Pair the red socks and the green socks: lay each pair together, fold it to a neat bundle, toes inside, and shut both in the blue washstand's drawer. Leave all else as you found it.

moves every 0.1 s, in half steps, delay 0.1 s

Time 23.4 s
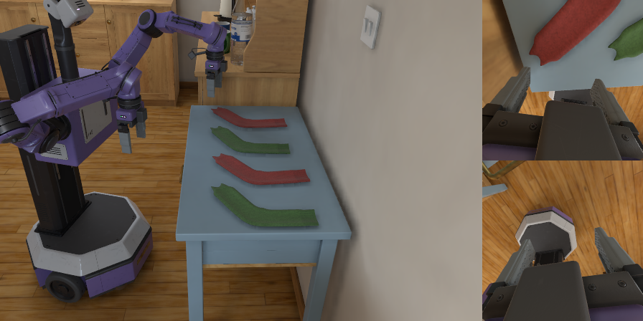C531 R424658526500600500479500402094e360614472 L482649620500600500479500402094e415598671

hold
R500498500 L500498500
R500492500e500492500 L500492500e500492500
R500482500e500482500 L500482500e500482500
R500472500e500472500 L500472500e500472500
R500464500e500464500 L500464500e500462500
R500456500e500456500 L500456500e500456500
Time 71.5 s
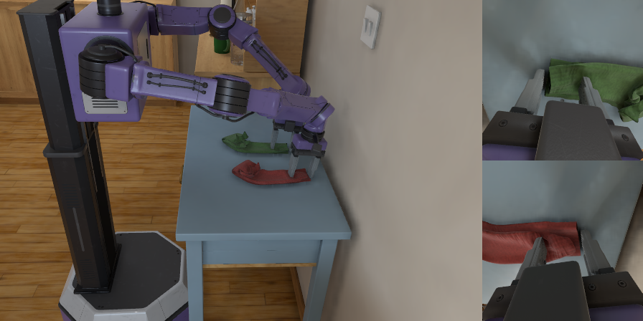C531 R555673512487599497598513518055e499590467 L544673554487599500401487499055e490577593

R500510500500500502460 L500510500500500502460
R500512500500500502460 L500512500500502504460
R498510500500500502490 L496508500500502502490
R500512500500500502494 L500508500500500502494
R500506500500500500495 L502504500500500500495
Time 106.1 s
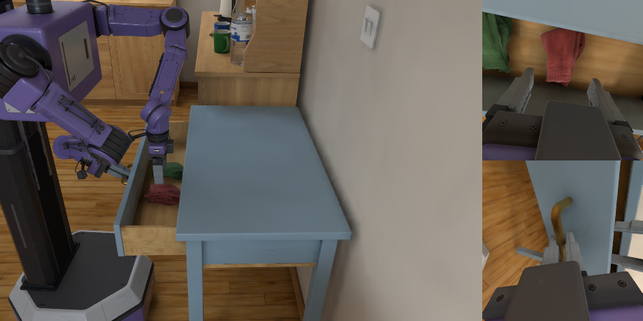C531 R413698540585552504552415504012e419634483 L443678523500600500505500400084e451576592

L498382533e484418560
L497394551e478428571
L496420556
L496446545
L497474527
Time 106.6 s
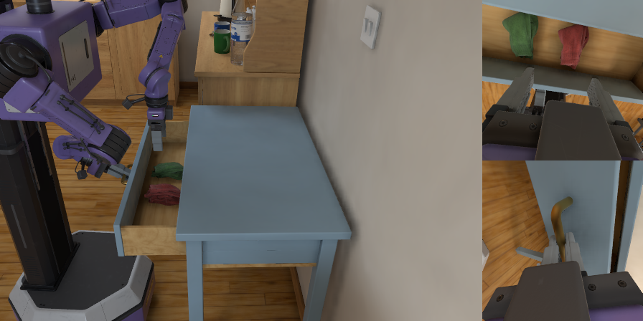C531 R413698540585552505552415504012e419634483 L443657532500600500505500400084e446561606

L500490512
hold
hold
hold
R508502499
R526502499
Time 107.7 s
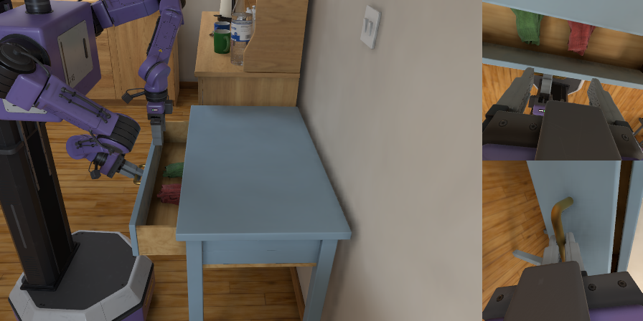C531 R427698541584554505553416504012e428624485 L443655534500600500505500400084e446560607

R613502504e539448501
R613502504e533452500
R608502503e526458499
R594502503e519466503
R576502503e513476502
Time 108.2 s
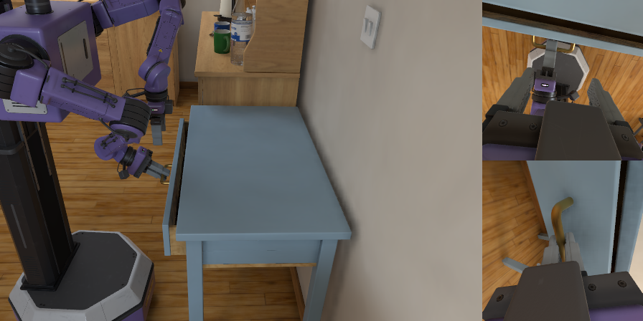C531 R449698542584553506553415504012e436613485 L443655534500600500505500400084e446560607

R561502501e508484501
R553502501e506488499
R549502501
R547502502
R547502502
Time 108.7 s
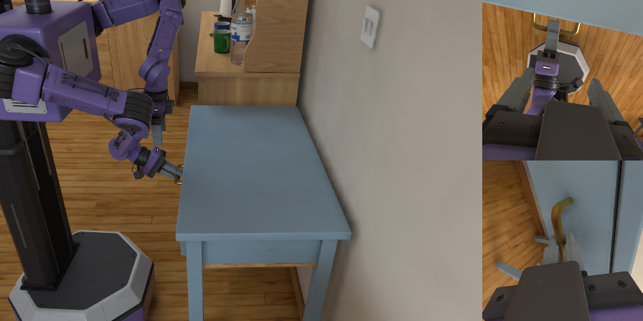C531 R459698543584553505553415504012e437610486 L443655534500600500505500400084e446560607

R543502500
R533502500
hold
hold
hold
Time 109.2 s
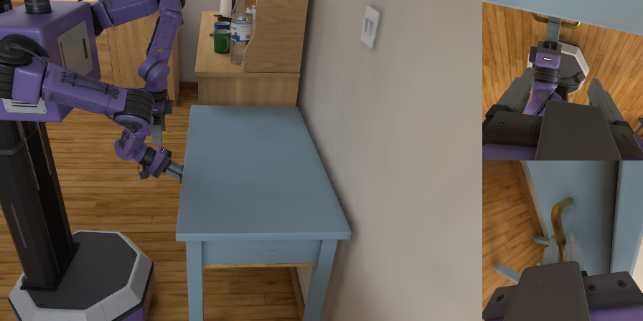C531 R462698543584553505553415504012e438609486 L442655534500600500505500400084e446560607

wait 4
R510502498502502498526
R502502498
R498502498
R490498500
R480488500
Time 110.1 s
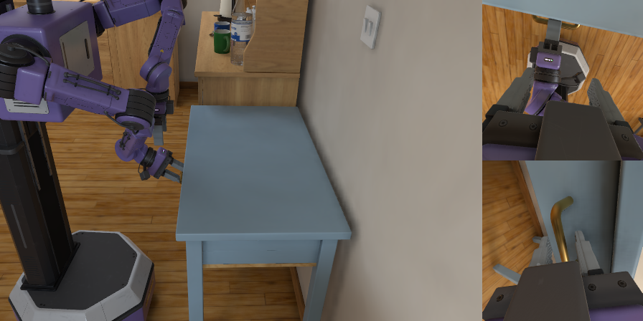C531 R462698542585553505553415503038e438609486 L443655534500600500505500400084e446560607

R467480500
R451470499e502504487
R442462496
R434458495
R434460495
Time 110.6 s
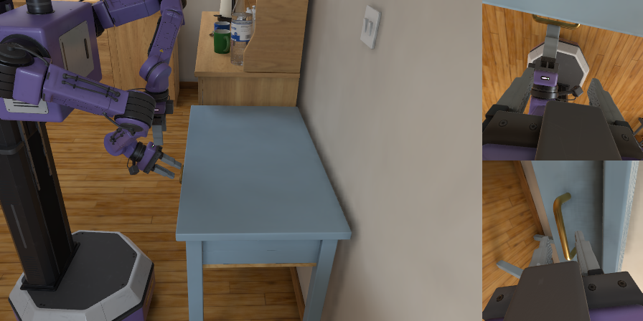C531 R451691542585553505553415503038e438610483 L443655534500600500505500400084e446560607

R445468498
R461476497
R480486500
hold
R498498500
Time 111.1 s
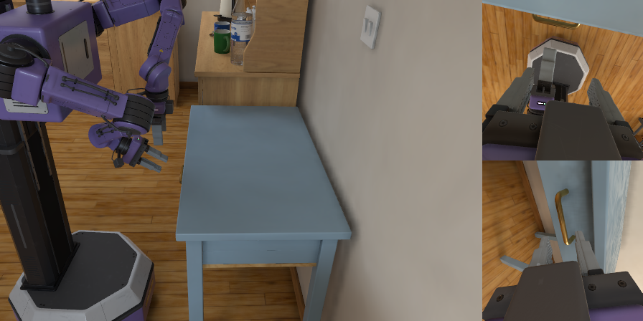C531 R443686542585553505553415503038e438611483 L443655534500600500505500400084e446560607

hold
hold
hold
hold
hold
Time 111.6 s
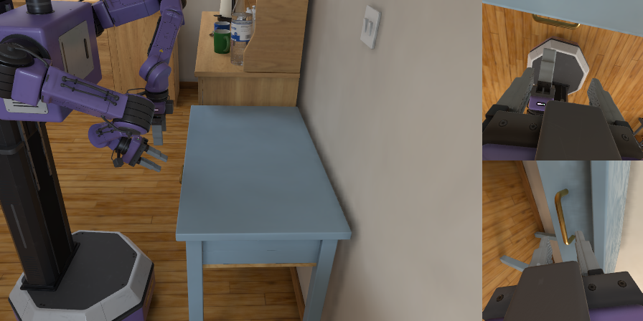C531 R443686542585553505552415503038e438611483 L443655534500600500505500400084e446560607

hold
hold
hold
hold
hold
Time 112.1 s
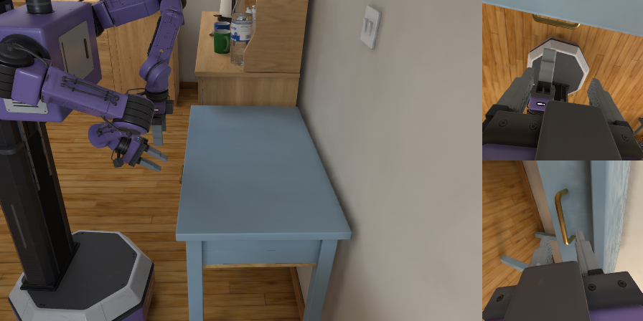C531 R443686542585553505552415503038e438611483 L443655534500600500505500400084e446560607

done
